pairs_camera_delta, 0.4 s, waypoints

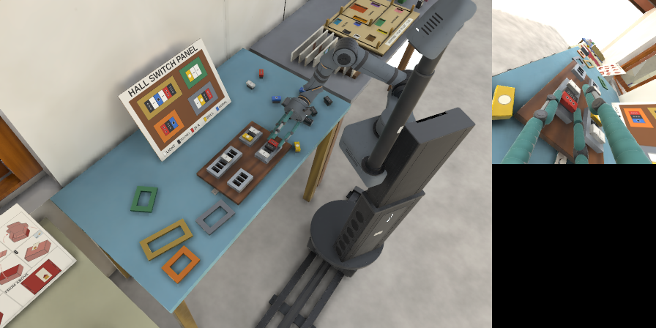R 126 -107 1544, -59 78 -18, -17 -35 -92, 50. Base. Camera 2219, 1 -57 -82

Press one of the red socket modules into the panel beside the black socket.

position x=+0 y=+14 z=+18 rotation rx=+1.6 ry=+1.5 rz=-1.2 grip=-11 | base forward=+0 left=+0 turn_left=+0.0
